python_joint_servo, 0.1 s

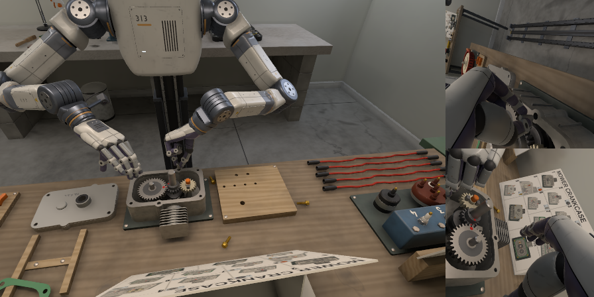R joints 38 50 -46 121 54 -52 -8, 517 -116 168, 33 8 -94, 46 85 24, 96, tips 15 -12 123, 21 106 124, 4 106 125, -13 107 122, -28 104 102. L joints 40 34 -52 111 77 -72 -70, 446 31 109, 33 -18 -93, 50 86 1, 0, tips 15 -37 124, 16 -56 126, 7 -45 63, -10 -42 56, -22 -42 51. Torso joints 783. Base. Camera 991 64 604, -76 14 -63, 16 99 3
right.servo_j([0.658, 0.868, -0.811, 2.109, 0.943, -0.910, -0.136])
right.gripper.move(0.096)
right.move_thumb(0.015, -0.012, 0.123)
right.move_index(0.021, 0.106, 0.124)
right.move_middle(0.004, 0.106, 0.125)
right.move_ring(-0.013, 0.107, 0.122)
right.move_little(-0.028, 0.104, 0.102)
left.servo_j([0.700, 0.596, -0.913, 1.936, 1.351, -1.253, -1.230])
left.gripper.move(0.000)
left.move_thumb(0.015, -0.037, 0.124)
left.move_index(0.016, -0.056, 0.126)
left.move_middle(0.007, -0.045, 0.063)
left.move_ring(-0.010, -0.042, 0.056)
left.move_little(-0.022, -0.042, 0.051)
torso.move(0.783)
base.move(0.000, 0.000, 0.000)

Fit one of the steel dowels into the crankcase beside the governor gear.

right.servo_j([0.657, 0.868, -0.811, 2.110, 0.942, -0.910, -0.135])
left.servo_j([0.686, 0.596, -0.912, 1.924, 1.362, -1.240, -1.248])
left.move_thumb(0.017, -0.049, 0.120)
left.move_index(0.018, -0.044, 0.122)
left.move_ring(-0.011, -0.042, 0.056)
left.move_little(-0.022, -0.042, 0.050)
